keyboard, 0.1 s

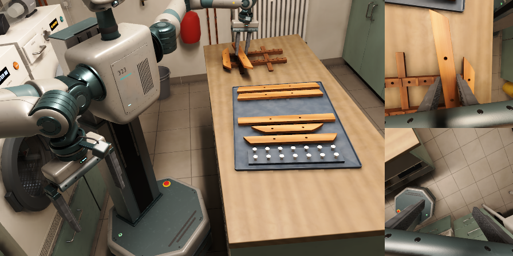R -289 548 463, 0 100 0, -56 0 -83, 128. L 176 698 1531, -14 99 -2, -98 -14 -10, 39. Base. Camera 791, -7 60 79, 99 12 0

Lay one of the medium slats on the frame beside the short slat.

L> a6 f5 w19 e1 x14
